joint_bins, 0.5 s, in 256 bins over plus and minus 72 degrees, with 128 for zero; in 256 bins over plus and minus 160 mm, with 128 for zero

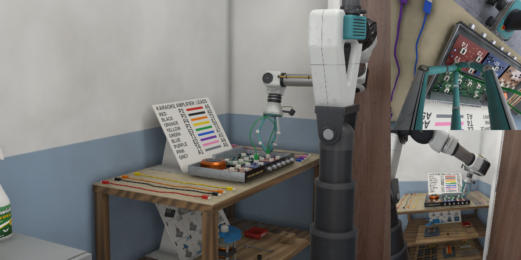R joints 26 61 -25 82 78 -89 -84, 490 -530 900, -2 24 -97, 3 97 24, 5, tips 0 -2 195, 10 5 198, -10 7 198. Torso joints 496. Base. Camera -606 1649 1345, 55 -82 -15, -83 -56 0

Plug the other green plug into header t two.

127 128 128 128 128 128 128 26 128 128 128 129 129 129 128 128 128 128 128 128 128
